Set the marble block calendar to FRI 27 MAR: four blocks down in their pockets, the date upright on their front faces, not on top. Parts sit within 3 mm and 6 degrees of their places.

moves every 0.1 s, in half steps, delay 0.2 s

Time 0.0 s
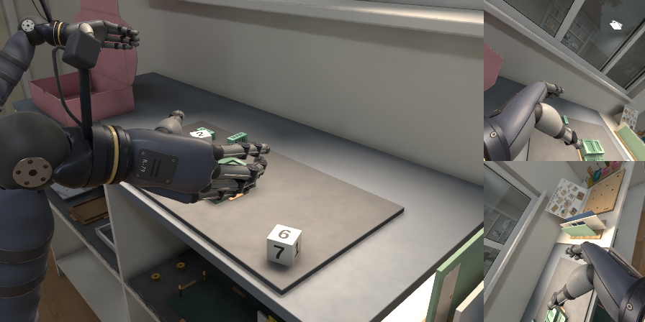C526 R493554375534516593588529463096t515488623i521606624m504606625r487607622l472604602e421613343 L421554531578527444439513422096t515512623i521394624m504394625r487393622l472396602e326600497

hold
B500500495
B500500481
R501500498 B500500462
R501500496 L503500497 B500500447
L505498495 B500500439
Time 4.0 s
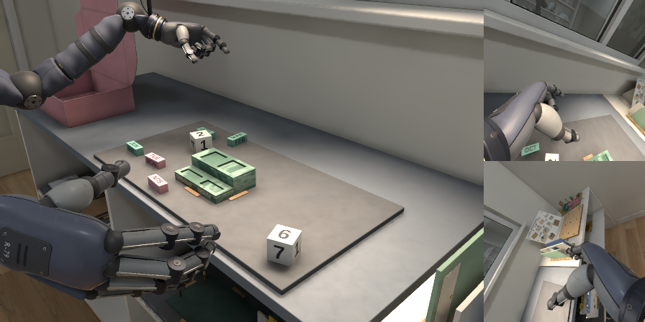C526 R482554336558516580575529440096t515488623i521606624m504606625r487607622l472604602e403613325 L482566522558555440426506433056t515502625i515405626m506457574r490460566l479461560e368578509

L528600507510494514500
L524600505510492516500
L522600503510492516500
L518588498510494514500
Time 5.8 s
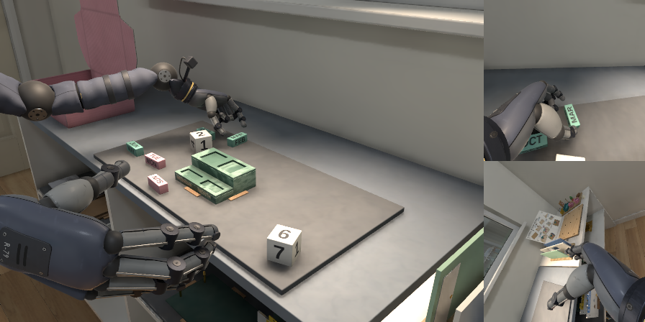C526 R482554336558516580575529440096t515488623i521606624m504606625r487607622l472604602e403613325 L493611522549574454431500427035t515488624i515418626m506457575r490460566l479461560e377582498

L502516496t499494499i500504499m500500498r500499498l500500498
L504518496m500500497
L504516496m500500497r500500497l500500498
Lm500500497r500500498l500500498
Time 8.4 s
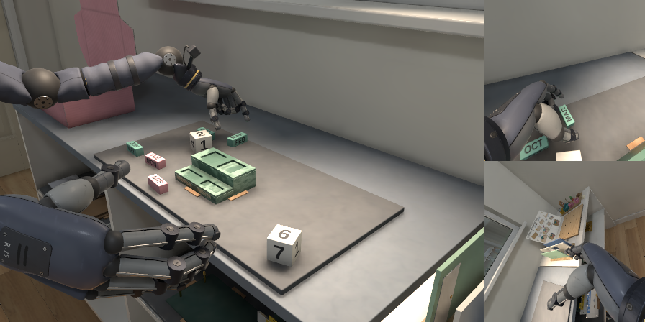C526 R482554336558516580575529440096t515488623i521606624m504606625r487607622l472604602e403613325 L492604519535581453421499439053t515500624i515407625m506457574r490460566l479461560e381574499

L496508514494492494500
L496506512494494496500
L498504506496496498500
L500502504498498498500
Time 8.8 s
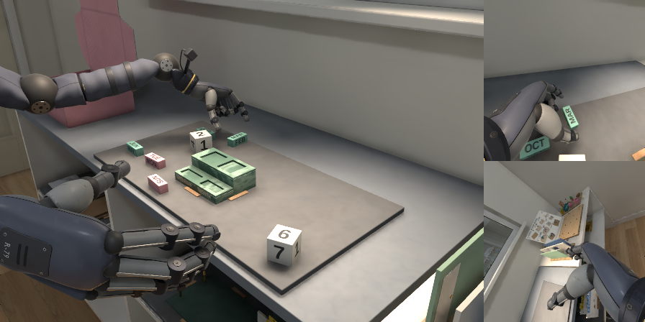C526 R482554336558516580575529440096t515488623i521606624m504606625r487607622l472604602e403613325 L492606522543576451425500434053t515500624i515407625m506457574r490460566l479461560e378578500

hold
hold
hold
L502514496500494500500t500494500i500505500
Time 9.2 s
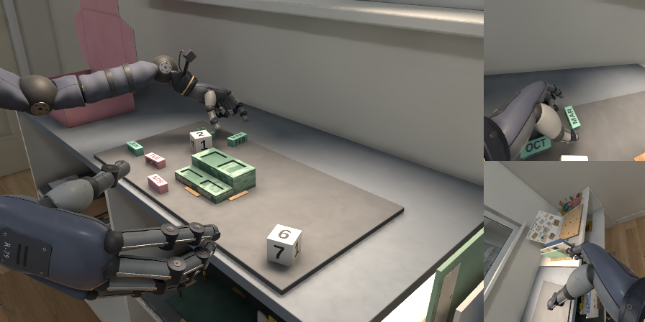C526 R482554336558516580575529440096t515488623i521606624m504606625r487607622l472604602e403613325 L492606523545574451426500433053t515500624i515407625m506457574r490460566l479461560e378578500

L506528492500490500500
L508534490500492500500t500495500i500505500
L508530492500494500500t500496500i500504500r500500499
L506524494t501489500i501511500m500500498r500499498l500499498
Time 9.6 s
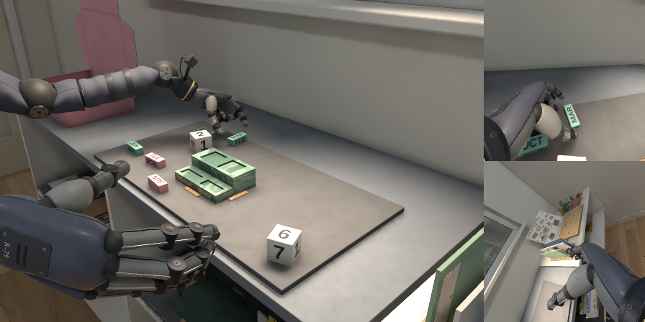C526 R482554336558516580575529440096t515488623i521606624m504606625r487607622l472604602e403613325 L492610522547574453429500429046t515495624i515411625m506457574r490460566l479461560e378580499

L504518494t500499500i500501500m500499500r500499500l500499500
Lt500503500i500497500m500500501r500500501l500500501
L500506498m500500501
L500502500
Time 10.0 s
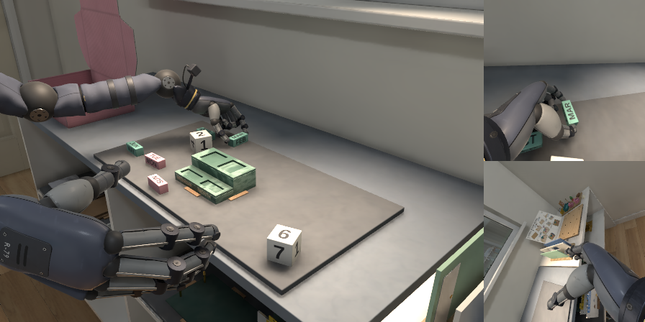C526 R482554336558516580575529440096t515488623i521606624m504606625r487607622l472604602e403613325 L494615521548574453431500428038t515490624i515417626m506456574r490459565l479461559e379581496

hold
hold
Lt500495500i500504500
Lt500487500i500512500
hold
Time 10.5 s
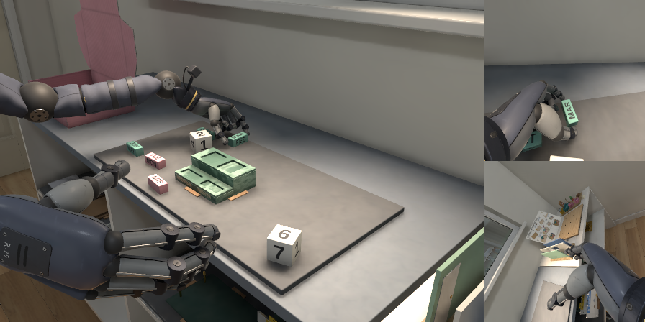C526 R482554336558516580575529440096t515488623i521606624m504606625r487607622l472604602e403613325 L494615521548574454431500428043t515493624i515414626m506456574r490460566l479461560e379581496

Lt500501500i500500499
Lt501494499i501507499m500500498r500500498l500500499
Lt501485498i501515498m500500497r500500497l501500497
Lt502479497i502520497m500500497r500500497
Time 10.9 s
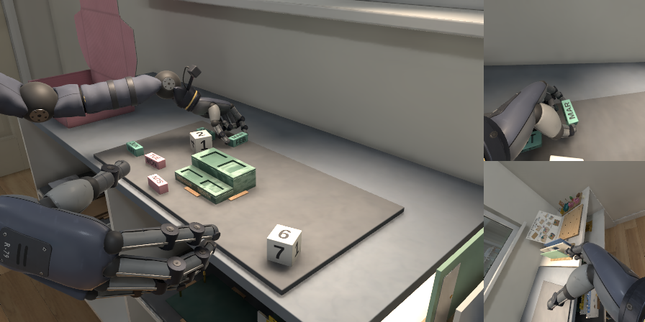C526 R482554336558516580575529440096t515488623i521606624m504606625r487607622l472604602e403613325 L494615521548574454431500428035t515488625i515419625m506456574r490460566l479461560e379581496

Lt501480497m500500497r500500497l501499497
Lt501477496i502522496m500500497r500500497
Lm500500497r500500497l500500498
Lm500500497r500500497l500500498
L500498500
L500488500m500500497r500499497l500499498
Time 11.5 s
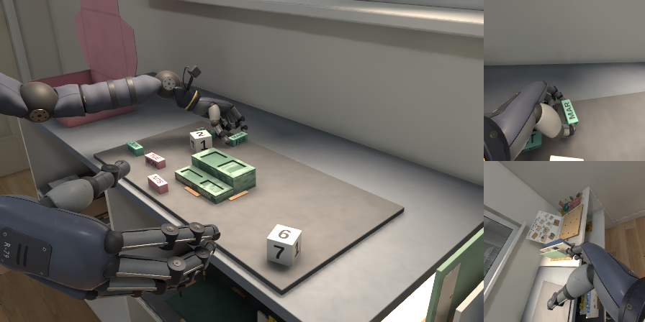C526 R482554336558516580575529440096t515488623i521606624m504606625r487607622l472604602e403613325 L494615521548574454431500428032t515486624i515421625m506456568r491460560l479460555e379581496

L500476500
L500470498504508504500m500500497l500499498
L500468494508516508500m500499498r499499499
L502460486514522512500
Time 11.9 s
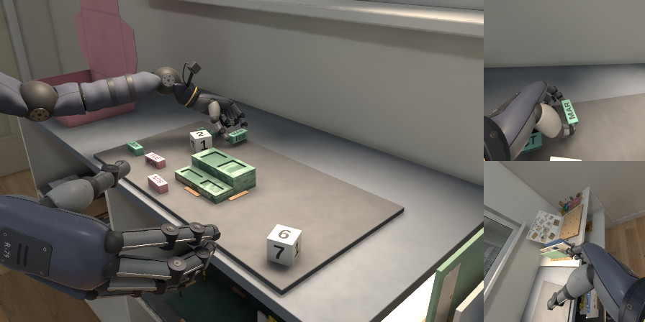C526 R482554336558516580575529440096t515488623i521606624m504606625r487607622l472604602e403613325 L494612521547575454430500428032t515486624i515421625m506456565r491459557l479459553e379581497

L501458478516526514500
L499458470518528514500r500499499l500499499
L495462462518530514500
L495466458520530515500
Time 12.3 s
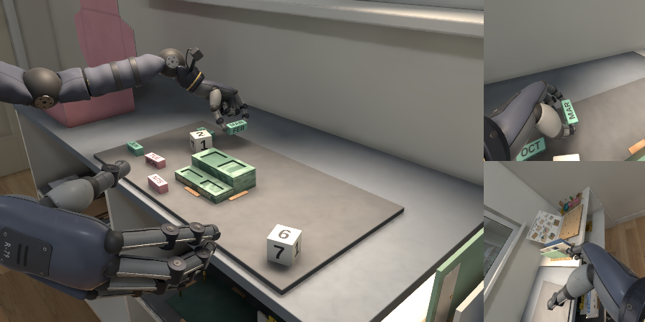C526 R482554336558516580575529440096t515488623i521606624m504606625r487607622l472604602e403613325 L493603517530584455418499443033t515486624i515421625m506455563r490458556l478459551e383572498

L495470456520528513500
L495476454520528511500
L493478452520530511500e508478498
L493480450520530509500e506476504
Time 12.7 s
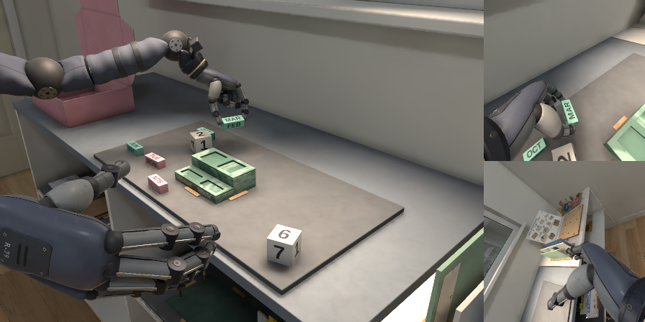C526 R482554336558516580575529440096t515488623i521606624m504606625r487607622l472604602e403613325 L492598509515591462409498459033t515486624i515421625m506455563r490458556l478458551e386568497

L493482450522528507500e504478506
L493486448522528507500e504480502
L491488448522530505500e506486500
L491490448522530505500e506490496
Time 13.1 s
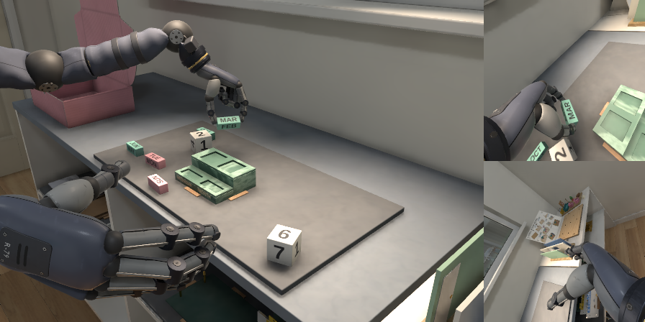C526 R482554336558516580575529440096t515488623i521606624m504606625r487607622l472604602e403613325 L490594497501598478402497482033t515486624i515421625m506455563r490458556l478458551e387562498

L491492446522530503500e506488498
L491494446522530503500e504484500
L489496446522528501500e502488502
L489496446522528499500
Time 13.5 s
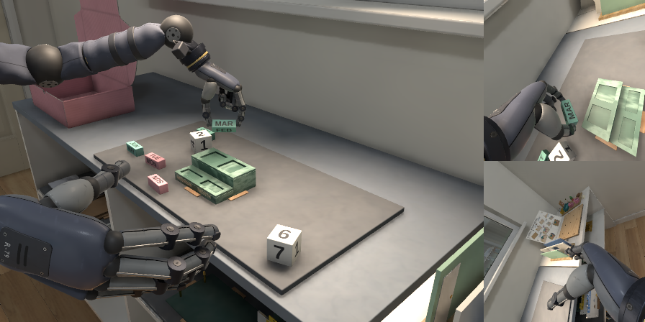C526 R482554336558516580575529440096t515488623i521606624m504606625r487607622l472604602e403613325 L488592486495600495400496504033t515486624i515421625m506455563r490458556l478458551e388560498

L489498446522530499500e502492498
L489502448522530497500e502488502
L489504448522530497500e502490500
L487506448520530495500e504498498
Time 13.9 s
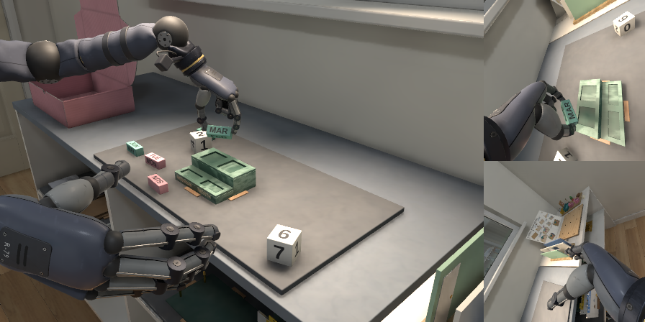C526 R482554336558516580575529440096t515488623i521606624m504606625r487607622l472604602e403613325 L486592475498599513403495524033t515486624i515421625m506455563r490458556l478458551e389558498

L487508446520530493500
L487512448520528493500
L487516450520528493500
L487520452520530491500
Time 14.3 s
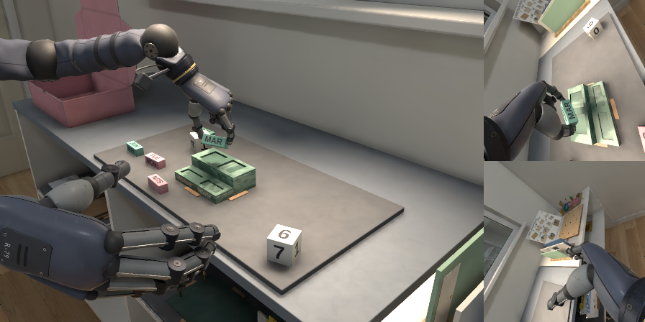C526 R482554336558516580575529440096t515488623i521606624m504606625r487607622l472604602e403613325 L484594466506596527409494542033t515486624i515421625m506455563r490458556l478458551e389558498

L487524454518530488500
L489530460518530486500
L489536466518530486500
L491536476516528488500
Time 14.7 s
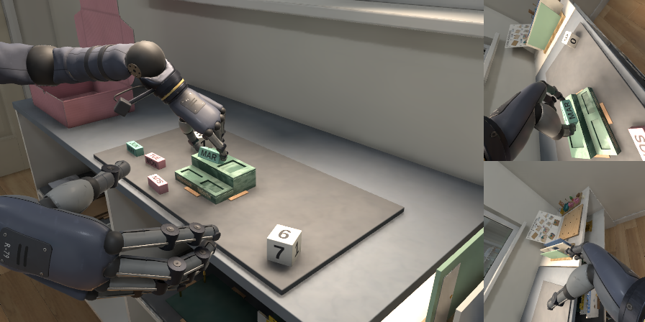C526 R482554336558516580575529440096t515488623i521606624m504606625r487607622l472604602e403613325 L482598456520590538420493559033t515486624i515421625m506455563r490458556l478458551e389560497

L494532488514526488500
L496524496510518490500
L498516498504510494500
hold
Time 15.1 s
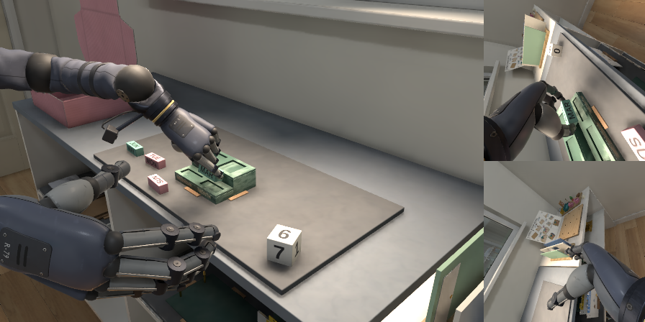C526 R482554336558516580575529440096t515488623i521606624m504606625r487607622l472604602e403613325 L481605452536583543433491573033t515486624i515421625m506455563r490458556l478458551e387565498

L500504500500502500500
hold
hold
L498506500502500500500
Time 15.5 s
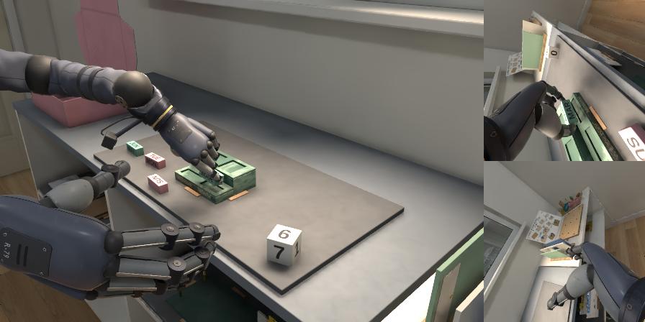C526 R482554336558516580575529440096t515488623i521606624m504606625r487607622l472604602e403613325 L481607451539582543435491576033t515486624i515421625m506455563r490458556l478458551e386566498

L498514500502500502500
L498514498502500502500
L500508500
L504504502
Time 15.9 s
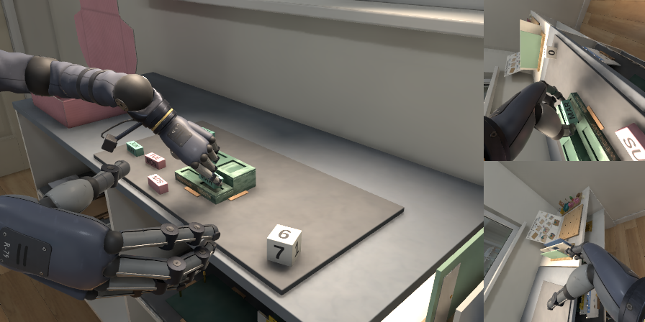C526 R482554336558516580575529440096t515488623i521606624m504606625r487607622l472604602e403613325 L481609451538582544435490575033t515486624i515421625m506455563r490458556l478458551e386567498

L508500504
L508498504
L506498502
L506500498500500496500
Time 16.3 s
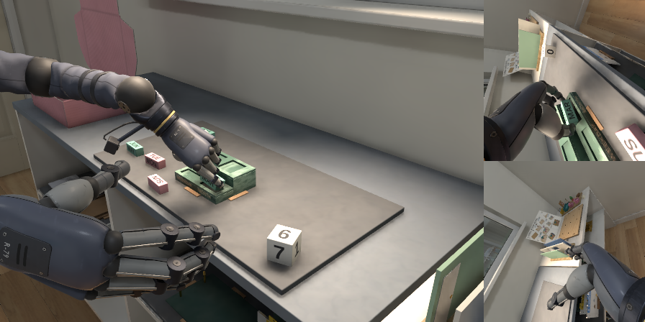C526 R482554336558516580575529440096t515488623i521606624m504606625r487607622l472604602e403613325 L482609452538582544435490575033t515486624i515421625m506455563r490458556l478458551e386567498

L506504494502500492500
L500508496506500484500e492510506
L494512496511500476500
L492514498511500472500
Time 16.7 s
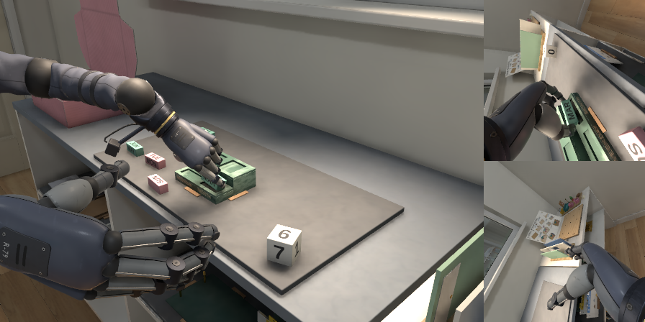C526 R481554336558516580575529440096t515488623i521606624m504606625r487607622l472604602e403613325 L483609451541580545435491575033t515487624i515422625m506455563r490458556l478458551e386567497

L492516498509500474500
L494512500504500484500
L496508502
hold
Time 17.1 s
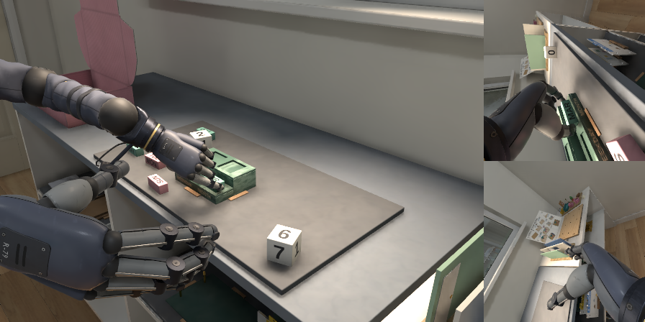C526 R481554336558516580575529440096t515488623i521606624m504606625r487607622l472604602e403613325 L481611450554568550434498575033t515487624i515422625m506455563r490458556l478458551e382573499

L498500502t500476496r500499500
hold
hold
hold
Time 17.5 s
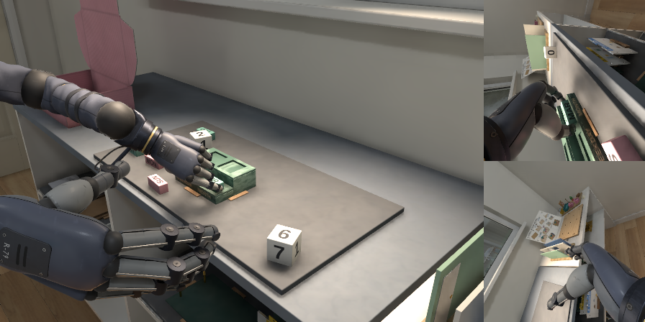C526 R482554336558516580575529440096t515488623i521606624m504606625r487607622l472604602e403613325 L481612451555567550434498575033t514487624i515422625m506455563r490457556l478458551e381575499

Ri499500500m500493500r500499500
Ri497500500m500467494r500480501l501492504
Ri495500500m501445473r501448487l503463506
Rm502451457r502439457l507440486
Ri497500500m501475462r502461448l506449460
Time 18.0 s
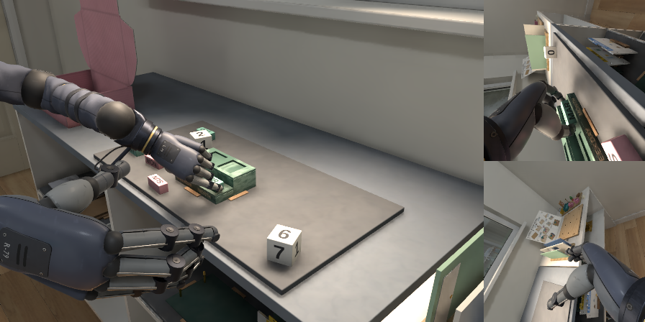C526 R482554336558516580575529440084t515488623i518605624m505569616r488579621l473589608e403613325 L481612451555567550434498575033t514487624i515422625m506455563r490457556l478458551e381575499

Rr502488463l506477456
Rm501498493r501499489l501497473
Rm501499495r500500498l500500490
R500500502500498500500t500504501i500492501r500500497l500500496 Lt500482498i502516498
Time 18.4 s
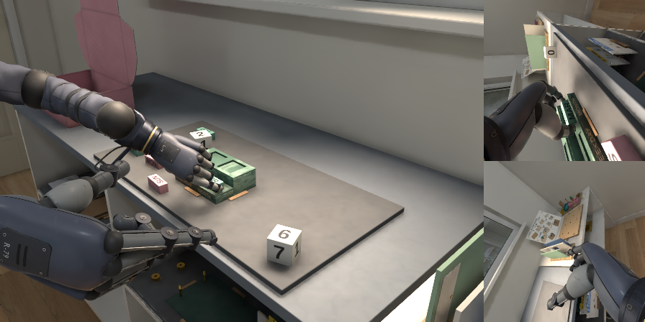C526 R482554336558516580575529440071t515488623i515605624m506544578r490540569l479539564e403613325 L481612451555567550434498575033t514487624i515422625m506455563r490457556l478458551e381575499

R500500508498490500500t500510501i500491501 Lt500494500i501506500
R500498516494480502500t500505501i500493501 L500498500t500501500i500499500
R497500528492472502500t500509502i500489501m500500498r500501498l500500499 Lt500502500i500498500
R497502540490466502500t500503501i500497501m499500500r500501500l500501500 Lt500503500i500497500
